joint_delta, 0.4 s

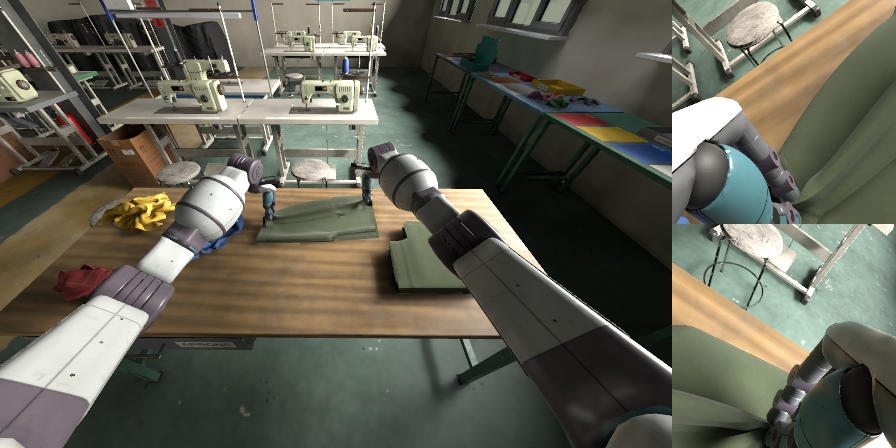R joints 82 10 -45 39 35 -66 20, 980 -141 842, -20 0 -98, 98 0 -20, 0, tips 24 47 153, 31 65 155, 7 58 153. L joints 68 28 -37 70 37 -80 20, 866 270 846, -26 1 -96, -96 0 26, 1, tips 21 -43 154, 30 -63 155, 7 -65 154. Torso joints 501. Base. Head 0 45. Camera 183 0 1472, 71 0 -71, 0 -100 0

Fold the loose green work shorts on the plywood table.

R499498500494499505498500t502536484i497476489m500491495 L498501500500500502499499t505460482i498527487m500512494 B500500500
